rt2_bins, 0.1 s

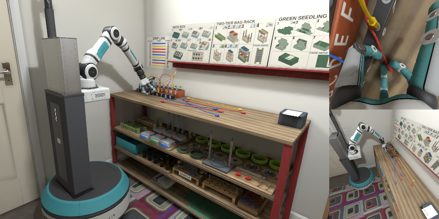R 679 45 798, 28 -32 -90, -79 46 -41, 27, tips 0 -21 135, 112 -36 130, 13 17 134, -13 17 134, -109 -34 133. Base. Camera -622 -1312 1173, 71 65 -27, 68 -74 2

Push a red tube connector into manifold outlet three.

0 127 129 135 128 128 128 215 128 128 128 128 128 128 127 127 127 128 128 128 128 127 127 128 128 128
